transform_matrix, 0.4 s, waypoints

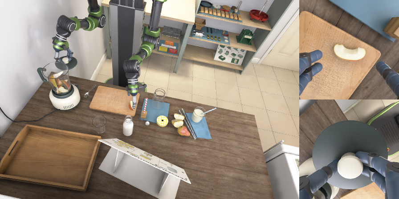R 366 -295 183, 0 0 -100, -86 50 0, 23, tips 0 -21 144, 12 18 146, -12 20 145. L 500 179 81, 0 0 -100, 92 40 0, 87, tips 0 53 146, 12 -51 146, -12 -52 147. Base. Camera 1220 289 1010, -63 0 -78, -15 98 12
right matrix: -0.503 -0.864 -0.003 0.366 -0.864 0.503 0.000 -0.295 0.001 0.003 -1.000 0.183; gripper: 0.023; thumb: 0.000 -0.021 0.144; index: 0.012 0.018 0.146; middle: -0.012 0.020 0.145
left matrix: -0.401 0.916 0.003 0.500 0.916 0.401 0.001 0.179 -0.001 0.003 -1.000 0.081; gripper: 0.087; thumb: 0.000 0.053 0.146; index: 0.012 -0.051 0.146; middle: -0.012 -0.052 0.147
base: 0.000 0.000 0.000

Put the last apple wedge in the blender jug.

right matrix: -0.500 -0.866 -0.002 0.365 -0.866 0.500 -0.001 -0.295 0.001 0.001 -1.000 0.183; gripper: 0.008; thumb: 0.000 0.011 0.128; index: 0.012 -0.006 0.136; middle: -0.012 -0.007 0.133
left matrix: -0.402 0.916 0.003 0.500 0.916 0.402 0.000 0.180 -0.001 0.003 -1.000 0.035; gripper: 0.072; thumb: 0.000 0.045 0.146; index: 0.012 -0.043 0.146; middle: -0.012 -0.045 0.147
